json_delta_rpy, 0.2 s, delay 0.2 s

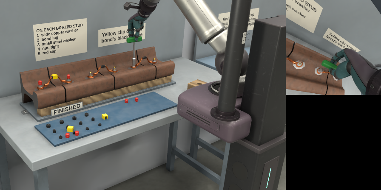R 684 -51 1042, -1 1 -100, 99 -16 -2, 14, tips 13 33 124, 23 61 125, 7 62 125, -10 43 56, -22 42 51. Base. Camera -712 1003 1539, 71 -57 -41, -61 -79 4

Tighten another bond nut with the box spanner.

{"arm": {"position": {"x": 0.2, "y": -0.8, "z": 0.6}, "rotation": {"roll": -0.1, "pitch": -0.1, "yaw": -21.9}, "grip": 0.00, "thumb": {"thumb_x": 0.1, "thumb_y": 0.1, "thumb_z": 1.0}}}
